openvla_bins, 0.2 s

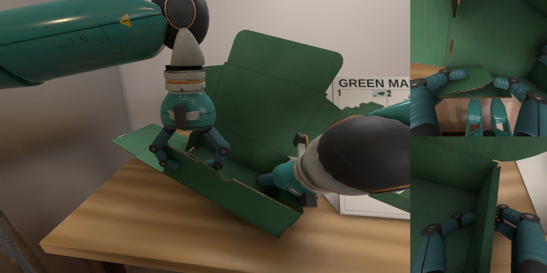R 176 121 351, 9 45 89, 98 11 -16, 7, tips 0 -12 130, 12 15 132, -12 9 130. L -26 61 290, 2 90 45, 99 6 -16, 42, tips 0 32 130, 12 -27 130, -12 -29 131. Base. Head 8 23. Camera 270, 0 -92 -39

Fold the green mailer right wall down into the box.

128 128 128 128 128 127 0 128 128 128 128 127 127 128 129 130 128 128 128 128 128 128 81 128 128 128 128 127 128 128 128 128 128 128 128 128 128
